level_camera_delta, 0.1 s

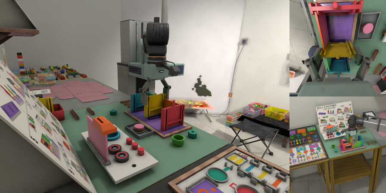R 41 193 605, 0 100 0, -82 0 -58, 87. Camera 269, 0 28 96, 100 -1 0

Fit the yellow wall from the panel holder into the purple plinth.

R500512500500500500492
